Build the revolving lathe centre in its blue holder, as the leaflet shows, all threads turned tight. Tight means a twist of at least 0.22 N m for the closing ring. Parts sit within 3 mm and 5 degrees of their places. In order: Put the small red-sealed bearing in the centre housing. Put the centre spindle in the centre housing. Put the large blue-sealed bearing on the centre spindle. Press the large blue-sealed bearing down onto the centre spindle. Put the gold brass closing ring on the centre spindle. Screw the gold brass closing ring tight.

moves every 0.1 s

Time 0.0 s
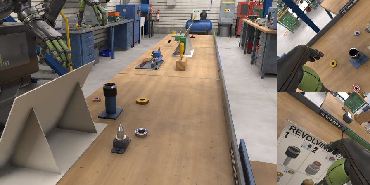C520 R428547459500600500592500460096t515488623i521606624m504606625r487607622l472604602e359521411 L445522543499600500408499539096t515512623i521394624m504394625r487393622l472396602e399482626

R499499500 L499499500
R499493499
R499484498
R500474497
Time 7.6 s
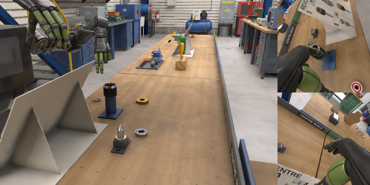C520 R440525413500600500592500460096t515488623i521606624m504606625r487607622l472604602e372512373 L452573542500600500483500599096t515512623i524395624m506394625r490460566l479461560e403555614

hold
L498498499
L498497498
hold
L498499499
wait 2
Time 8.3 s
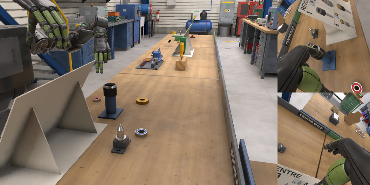C520 R440525413500600500592500460096t515488623i521606624m504606625r487607622l472604602e372512373 L452572541500600500483500599096t515512623i524395624m506394625r490460566l479461560e404555614

L496508502500502499500t500494501i500509501m500507500
L494518504500504499500t500488501i500515501m500512500e489508502
L492528506500505500500t500487501i500514500m500512500
L491535507500506500500t500487500i500511500m500512500
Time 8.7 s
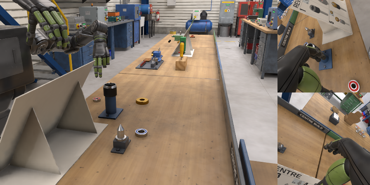C520 R440525413500600500592500460096t515488623i521606624m504606625r487607622l472604602e372512373 L450578542500600500487500599084t515504624i524407626m506403625r490460566l479461560e399558615

L490540508500506500500t500489500i500505500m500512500
L489542509500506500500t500494500i500505500m500505500
L490538508501507499500t500496500m500505500
L492530507501507499500t500491500i500505500m500503500r500500499l500499499e487505500
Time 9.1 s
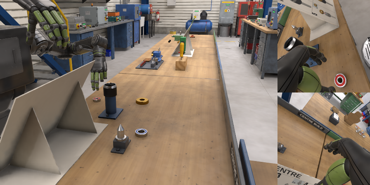C520 R440525414500600500592500460096t515488623i521606624m504606625r487607622l472604602e372512373 L446598547500600500498500600062t515492624i524415625m506414625r490460566l479461560e391566614

L494521505500505500500t500499500i500501500m501500500
L496513502500503500500m501500500
R499500499 L498506501t500503500l500500501
L499501500m500501500r500500501
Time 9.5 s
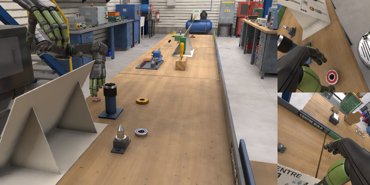C520 R440525413500600500592500460096t515488623i521606624m504606625r487607622l472604602e372512373 L445605548500600500503500600059t515490624i524417625m507415625r490460566l479460559e388566614

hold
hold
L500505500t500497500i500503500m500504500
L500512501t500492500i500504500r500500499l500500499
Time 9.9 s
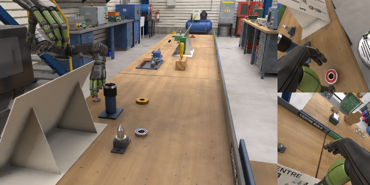C520 R440525413500600500592500460096t515488623i521606624m504606625r487607622l472604602e372512373 L445607548500600500503500600056t515489624i524418625m507418625r490460566l479461560e388567614

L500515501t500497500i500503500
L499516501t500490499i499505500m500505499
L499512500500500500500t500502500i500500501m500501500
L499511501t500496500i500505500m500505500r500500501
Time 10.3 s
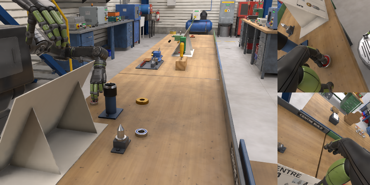C520 R440524413500600500592500460096t515488623i521606624m504606625r487607622l472604602e372512373 L445611548500600499503501600045t515482624i523422625m507422625r490460565l478461559e387568614

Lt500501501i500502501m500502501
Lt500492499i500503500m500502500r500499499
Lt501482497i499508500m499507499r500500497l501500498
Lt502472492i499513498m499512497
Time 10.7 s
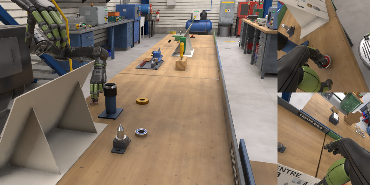C520 R439525413500600500592500460096t515488623i521606624m504606625r487607622l472604602e372512373 L445611548500600497503503600031t516472623i523424625m506427624r490460564l479461558e387568614

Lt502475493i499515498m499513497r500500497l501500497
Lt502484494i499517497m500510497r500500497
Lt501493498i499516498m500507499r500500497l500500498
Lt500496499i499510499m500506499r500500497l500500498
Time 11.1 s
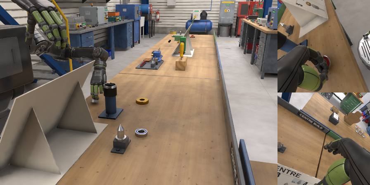C520 R439525413500600500592500460096t515488623i521606624m504606625r487607622l472604602e372512373 L445612548500600498503502600000t518452617i522441621m506440621r490460561l479461556e387568614

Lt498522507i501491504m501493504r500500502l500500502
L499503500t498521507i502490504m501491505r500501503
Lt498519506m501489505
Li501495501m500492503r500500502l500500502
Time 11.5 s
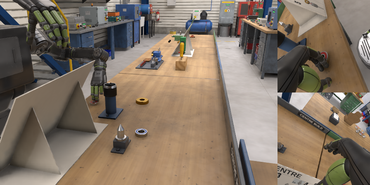C520 R440525414500600500592500460096t515488623i521606624m504606625r487607622l472604602e372512373 L445613549500600499503501600024t515472624i524433626m506434625r491461563l479461557e387568614

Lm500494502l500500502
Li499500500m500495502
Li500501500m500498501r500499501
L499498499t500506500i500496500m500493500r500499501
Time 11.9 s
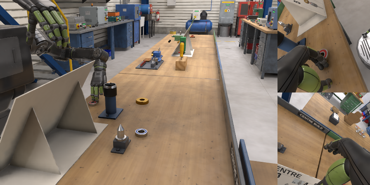C520 R440525414500600500592500460096t515488623i521606624m504606625r487607622l472604602e372512373 L445614549500600500503500600028t515474624i524432625m506430626r491460565l479461559e387568614

L497495493500505500500t500517500i500484500m500481499
L496491487500510500500t500516500m500479498r499500501
L495487481501514500500m500487499
L494485478501516500500m500499500e532475501
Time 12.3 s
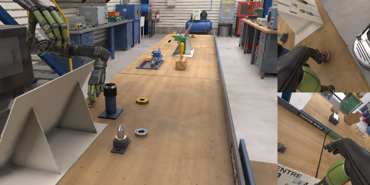C520 R440525414500600500592500460096t515488623i521606624m504606625r487607622l472604602e372512373 L444610543500600501519499598061t515490625i524417626m506410625r490460566l479461559e394564614

L494485478500517500500m500505501
L494487481500517500500m500505500
L496490486500513500500
L497493491500508500500
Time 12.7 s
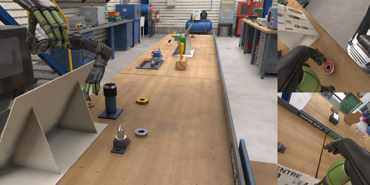C520 R440525413500600500592500460096t515488623i521606624m504606625r487607622l472604602e372512373 L442605536500600501540499592060t515491624i524416625m506415625r490460566l479461559e407552613

L498496495
L498498498499501500500
hold
L499499500500500500500
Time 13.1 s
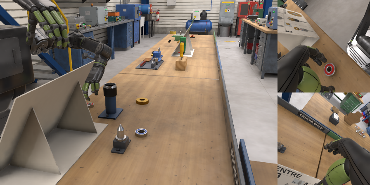C520 R440525414500600500592500460096t515488623i521606624m504606625r487607622l472604602e372512373 L442605535500600500542500591060t515491624i524416625m506416625r490460566l479461559e409550613

hold
L499500499t500496500i500503500m500504500
L497502495t501493500m500503500
L495504491t500497500i500503500m500503500
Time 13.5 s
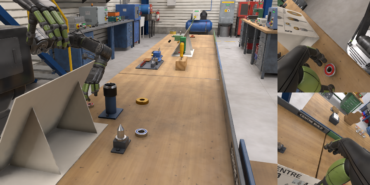C520 R440525413500600500592500460096t515488623i521606624m504606625r487607622l472604602e372512373 L441606534500600501542500591053t515486625i524419625m506418625r490460566l479461559e410549613

L494508490t500491499i500505499m500505499r500500499l500500499
L494513491t500501500i500501500m500501500r501500500l500501500
L496514494
L497513497r500500501l501500501
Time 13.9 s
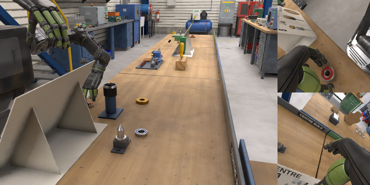C520 R440525413500600500592500460096t515488623i521606624m504606625r487607622l472604602e372512373 L440611530500600501542499591050t515486624i524420625m506420625r491460566l478461559e414543611

L498509499
L499506500
hold
hold
hold
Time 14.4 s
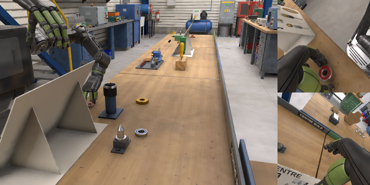C520 R440525413500600500592500460096t515488623i521606624m504606625r487607622l472604602e372512373 L440614530500600500542500591052t515487625i524420625m506420625r490460566l479461560e416542610

Lt500493500i500506500m500506500
Lt500487500i500512500m500512500
Li500512500m500512500
Lt500496499i500502499m500501499r500500499l500500499
